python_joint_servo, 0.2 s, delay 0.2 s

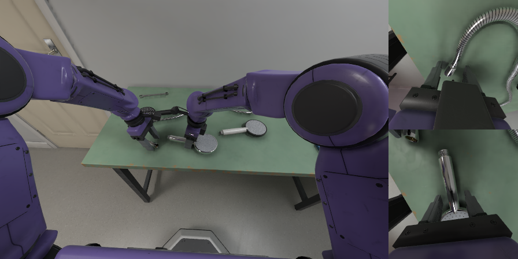R joints 140 -15 28 89 15 -48 140, 500 42 20, 4 21 -98, 98 -17 0, 54. L joints 148 1 -1 106 36 -55 76, 482 199 21, -5 -27 -96, 98 -20 0, 54. Torso joints 630. Camera 128 4 522, 65 3 -76, 5 -100 0
right.servo_j([2.440, -0.259, 0.480, 1.554, 0.269, -0.835, 2.446])
right.gripper.move(0.054)
left.servo_j([2.575, 0.016, -0.016, 1.856, 0.627, -0.954, 1.330])
left.gripper.move(0.054)
torso.move(0.630)

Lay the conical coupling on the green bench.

right.servo_j([2.639, -0.154, 0.519, 1.658, 0.308, -0.973, 2.492])
right.gripper.move(0.087)
left.servo_j([2.772, 0.041, -0.072, 1.882, 0.628, -1.161, 1.420])
left.gripper.move(0.087)
